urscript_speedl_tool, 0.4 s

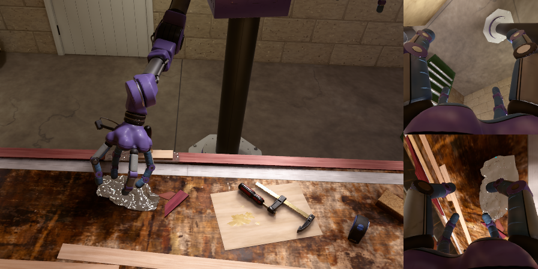R -207 850 677, -22 81 -54, 87 41 26, 99, tips 0 -60 179, 60 0 179, 0 59 179, -60 0 179. L 647 544 1361, 0 100 0, -99 0 -16, 195, tips 0 110 179, 110 0 179, 0 -110 179, -110 0 179. Camera 942, 3 69 72, 100 -4 0

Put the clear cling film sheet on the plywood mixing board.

speedl(in_tool([0.040, 0.040, 0.084, 0.00, 0.00, 0.00]), a=5) # right
rq_move(126) # right
set_thumb([0.000, 0.000, 0.000]) # right
set_index([0.000, 0.000, 0.000]) # right
set_middle([0.000, 0.000, 0.000]) # right
set_ring([0.000, 0.000, 0.000]) # right
speedl(in_tool([0.000, 0.000, 0.000, 0.00, 0.00, 0.00]), a=5) # left
rq_move(0) # left
set_thumb([0.000, 0.000, 0.000]) # left
set_index([0.000, 0.000, 0.000]) # left
set_middle([0.000, 0.000, 0.000]) # left
set_ring([0.000, 0.000, 0.000]) # left
